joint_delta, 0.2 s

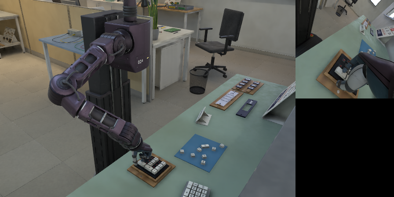R joints 2 78 -37 105 101 -48 -77, 305 -315 815, -1 -12 -99, 14 98 -12, 13, tips 13 21 105, 12 58 106, 5 36 62, -9 34 55, -18 33 50. Torso joints 712. Base. Camera 735 -940 1502, -47 75 -47, 85 53 1

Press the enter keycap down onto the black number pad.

R500501500499500498499499t500499500i500500500m500500500r500500499l500500500
